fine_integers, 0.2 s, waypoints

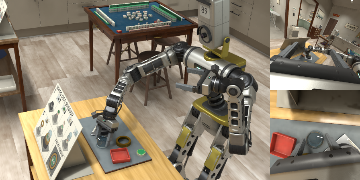R 607 -138 41, 33 5 -94, 14 -99 0, 68. L 399 171 467, 44 -90 -7, -89 -44 13, 110. Base. Camera 1347 1124 1155, -52 -70 -49, -81 58 3
60718,-13810,4058,-30614,-2158,-5306,6806,39924,17147,46675,16321,-8721,13988,11000,0,0,0

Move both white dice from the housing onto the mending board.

60702,-13857,5057,-30613,-2148,-5296,6806,39923,17147,46679,16322,-8721,13989,11000,-21,1,0
